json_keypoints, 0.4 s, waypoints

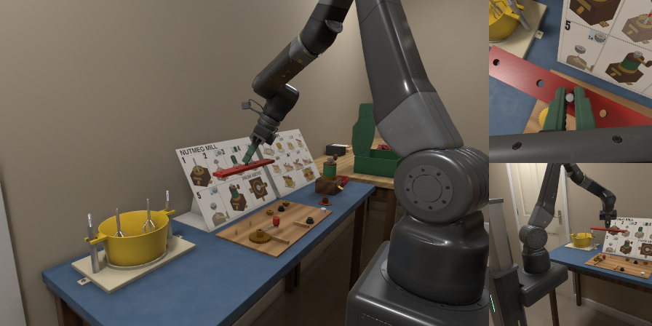R 596 -159 247, 44 23 -87, 46 -89 0, 9. Base. Camera 33 582 434, 60 -77 -21, -79 -61 0
{"arm": {"points": [543.4, -186.3, 350.7, 589.7, -145.8, 246.7, 603.2, -171.7, 246.7]}, "base": [0.0, 0.0, 0.000]}

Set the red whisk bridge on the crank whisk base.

{"arm": {"points": [588.0, -75.6, 352.7, 637.8, -40.3, 249.0, 646.7, -58.2, 249.0]}}
